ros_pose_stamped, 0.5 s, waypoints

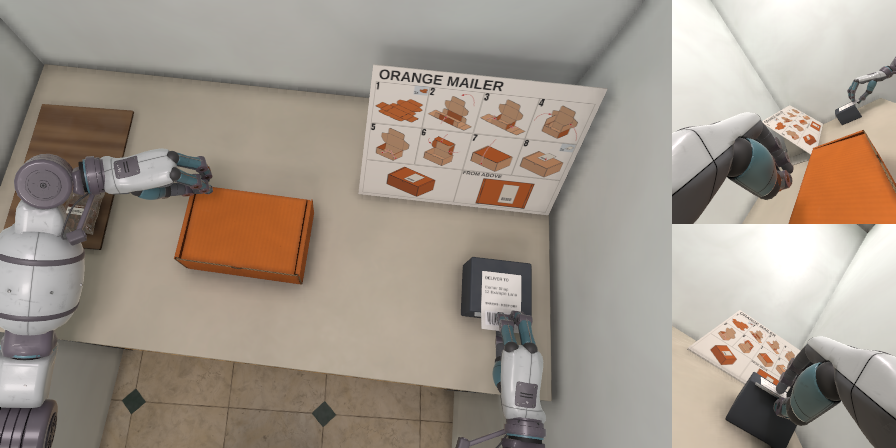R 668 -486 965, 76 -1 -65, 65 0 76, 7, tips 22 44 154, 30 72 155, 6 72 155. L 851 114 1044, 21 -52 -83, -34 75 -56, 0, tips 21 -49 153, 30 -64 155, 6 -63 154. Base. Camera 533 -183 1895, 31 4 -95, 12 -99 0
right_pose: {position: {x: 0.6681, y: -0.4858, z: 0.9649}, orientation: {x: 0.643, y: 0.641, z: 0.294, w: 0.300}}
right_gripper: {position: 0.0071}
right_thumb: {thumb_x: 0.0217, thumb_y: 0.0444, thumb_z: 0.1536}
right_index: {index_x: 0.0301, index_y: 0.0720, index_z: 0.1547}
right_middle: {middle_x: 0.0061, middle_y: 0.0718, middle_z: 0.1547}
left_pose: {position: {x: 0.8512, y: 0.1136, z: 1.0443}, orientation: {x: -0.196, y: 0.935, z: -0.290, w: 0.050}}
left_gripper: {position: 0.0000}
left_thumb: {thumb_x: 0.0207, thumb_y: -0.0491, thumb_z: 0.1526}
left_index: {index_x: 0.0301, index_y: -0.0642, index_z: 0.1545}
left_middle: {middle_x: 0.0062, middle_y: -0.0632, middle_z: 0.1539}
base: {forward: 0.0000, left: 0.0000, turn_left: 0.000}

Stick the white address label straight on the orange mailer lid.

right_pose: {position: {x: 0.6682, y: -0.4858, z: 0.9673}, orientation: {x: 0.643, y: 0.641, z: 0.294, w: 0.300}}
right_gripper: {position: 0.0000}
right_thumb: {thumb_x: 0.0222, thumb_y: 0.0563, thumb_z: 0.1499}
right_index: {index_x: 0.0292, index_y: 0.0630, index_z: 0.1523}
right_middle: {middle_x: 0.0061, middle_y: 0.0660, middle_z: 0.1529}
left_thumb: {thumb_x: 0.0211, thumb_y: -0.0505, thumb_z: 0.1522}
left_index: {index_x: 0.0296, index_y: -0.0626, index_z: 0.1544}
left_middle: {middle_x: 0.0058, middle_y: -0.0624, middle_z: 0.1537}
